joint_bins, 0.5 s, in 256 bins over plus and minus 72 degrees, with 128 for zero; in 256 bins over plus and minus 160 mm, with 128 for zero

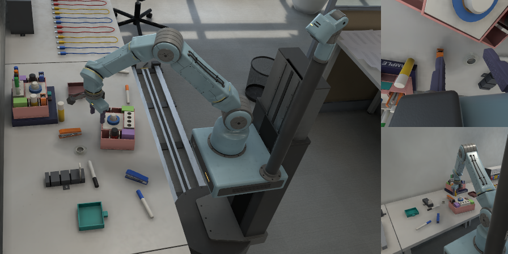R joints 13 44 -12 91 -3 54 110, 588 -199 118, 0 0 -100, -44 90 0, 57. Torso joints 476. Base. Camera 774 1123 1313, -32 -67 -67, -94 28 16

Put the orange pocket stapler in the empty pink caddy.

125 157 122 72 124 161 147 202 128 128 128 128
